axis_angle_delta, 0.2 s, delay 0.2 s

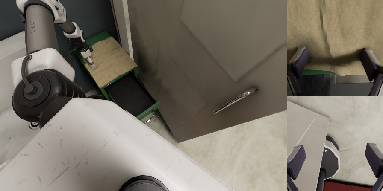R 564 -247 763, 0 0 -100, 0 -100 0, 96. L 352 667 625, 0 0 -100, -38 -93 0, 86. Camera 102 37 1421, 30 23 -93, 60 -80 0

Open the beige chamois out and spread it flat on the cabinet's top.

right position: 0.0 0.0 0.0; rotation: 0.65 -0.75 -0.09 0.1
left position: -2.2 1.1 -0.2; rotation: -0.03 -0.07 1.00 2.7; gripper: 8.6
